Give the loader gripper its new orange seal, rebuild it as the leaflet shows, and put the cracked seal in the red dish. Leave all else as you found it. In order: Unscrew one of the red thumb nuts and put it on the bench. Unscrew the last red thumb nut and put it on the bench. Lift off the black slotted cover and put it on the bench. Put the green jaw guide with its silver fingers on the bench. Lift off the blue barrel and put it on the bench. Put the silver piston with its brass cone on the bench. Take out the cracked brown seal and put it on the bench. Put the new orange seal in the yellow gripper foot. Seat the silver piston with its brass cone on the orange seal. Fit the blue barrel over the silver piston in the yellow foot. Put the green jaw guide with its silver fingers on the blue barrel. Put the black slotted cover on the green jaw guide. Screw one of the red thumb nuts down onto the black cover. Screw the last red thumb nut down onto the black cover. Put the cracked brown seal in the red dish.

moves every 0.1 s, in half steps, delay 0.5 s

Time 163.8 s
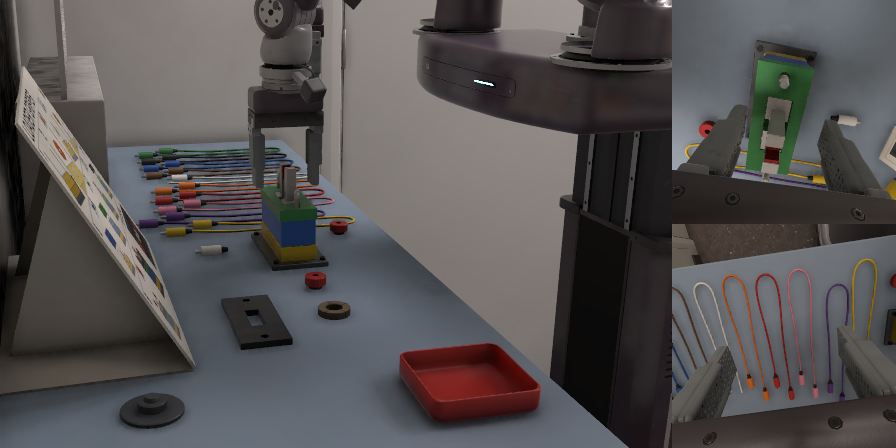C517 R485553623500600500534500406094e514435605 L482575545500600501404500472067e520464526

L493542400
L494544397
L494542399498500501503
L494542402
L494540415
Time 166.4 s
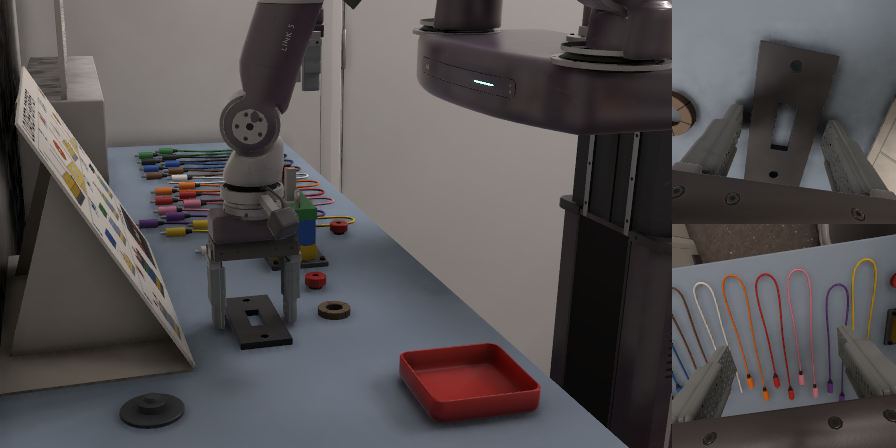C517 R485553623500600500534500406094e514435605 L477602486500600500404500473073e507481490

hold
L502498499500500500495
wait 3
L503478505
L504454516
L506438542
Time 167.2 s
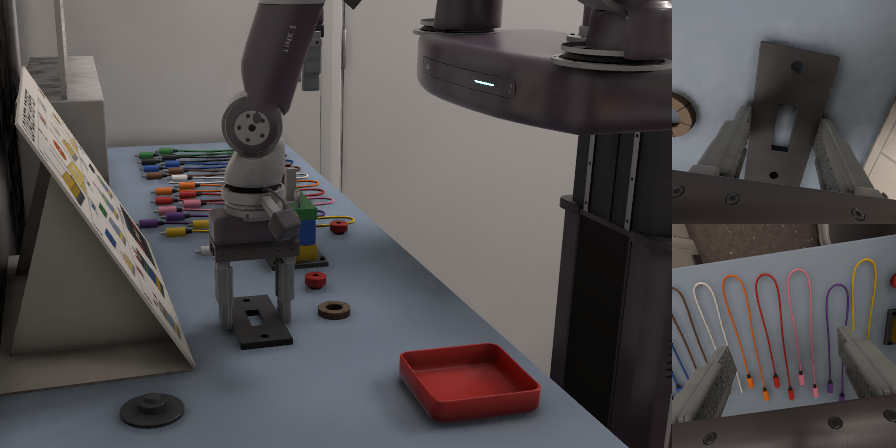C517 R485553623500600500534500406094e514435605 L477602486500600500404500472058e507482490

L508430568
L510428583
L511430587
L512430588
L511432585
L511434589
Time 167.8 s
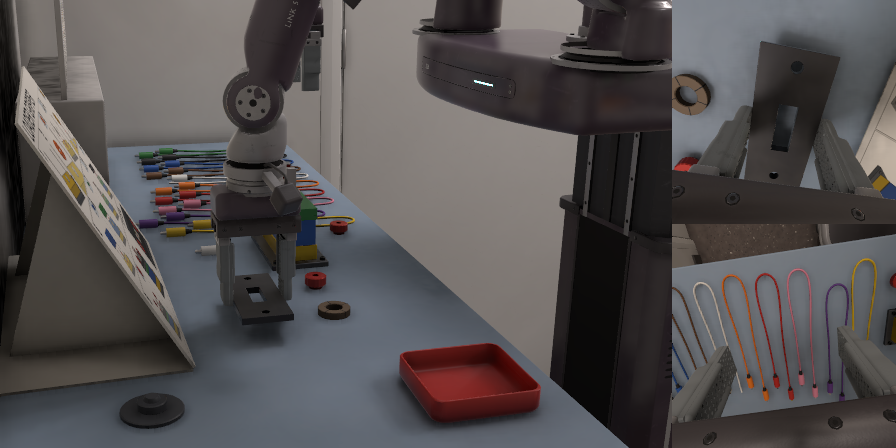C517 R485553623500600500534500406094e514435605 L477595491499600500404499472058e510474493

L513440593
L513452597
L513464602
L513474602
L512482595
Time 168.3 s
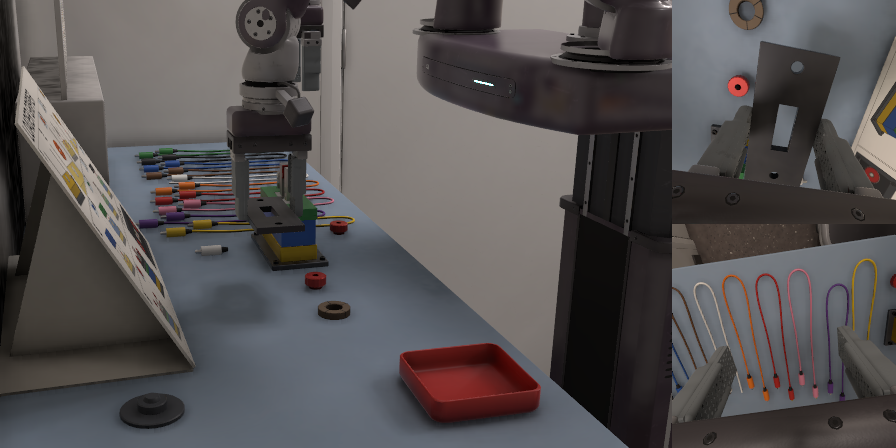C517 R485553623500600500534500406094e514435605 L479576514499600499404499473058e518460507

L509500570
L505518540
L502528517
L502526504
L502514499
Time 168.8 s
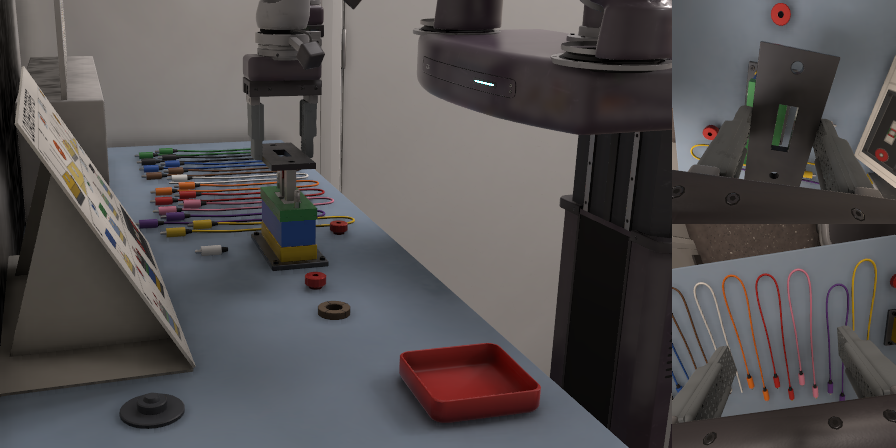C517 R485553623500600500534500406094e514435605 L482564540500600499404500473058e524454521

hold
hold
L504498498
L502502499
L502506499
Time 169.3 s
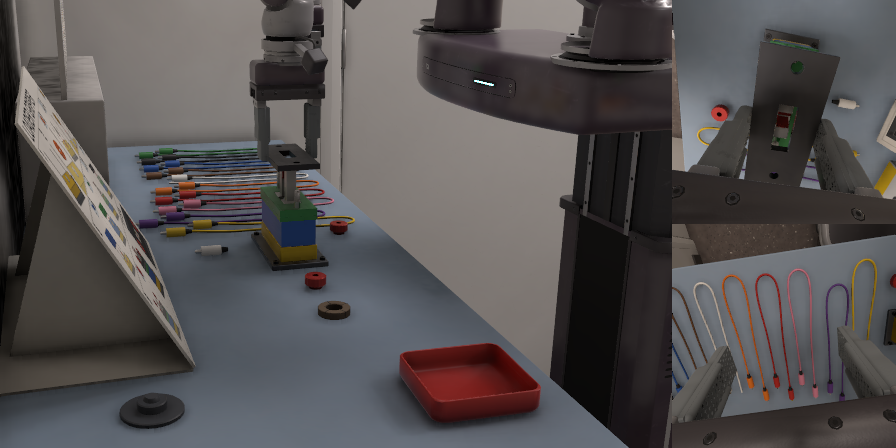C517 R485553623500600500534500406094e514435605 L483569551500600500404500472058e523459527

L502506499
hold
hold
hold
hold
L504504498
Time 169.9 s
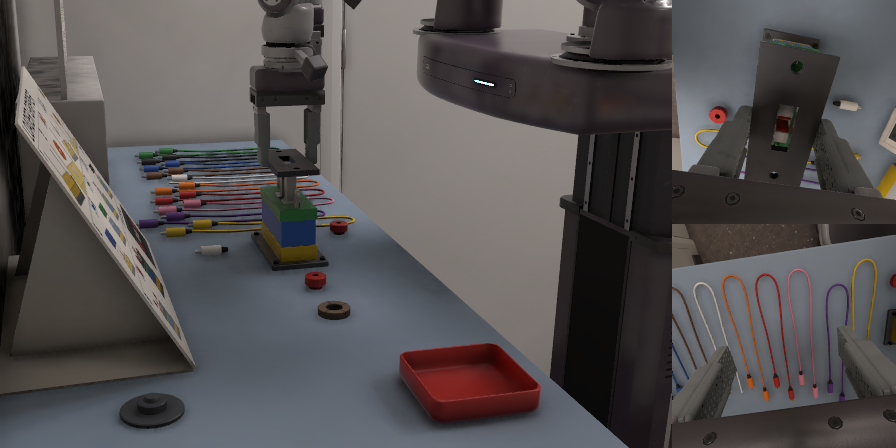C517 R485553623500600500534500406094e514435605 L483571551500600500404500472058e523460528

L505512497
L505518497
L504520498
L502518499
L502516499
L504516498
L502514499
